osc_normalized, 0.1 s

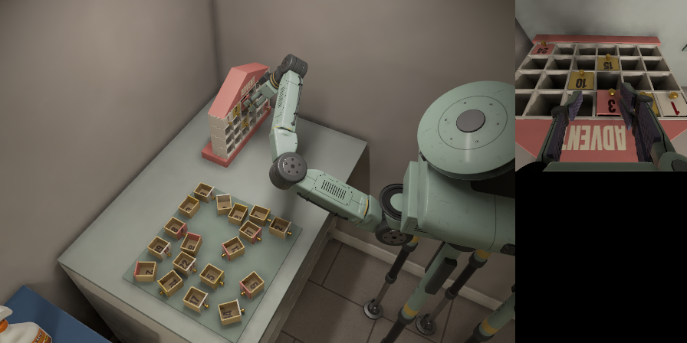R 767 -380 232, 59 -14 -79, 24 97 0, 58. Base. Camera 431 787 1255, 18 -62 -76, -97 -26 -1

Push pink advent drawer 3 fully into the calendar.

[0.008, -0.003, 0.003, 0.000, 0.000, 0.000, 0.03, 0.000, 0.000, 0.000]
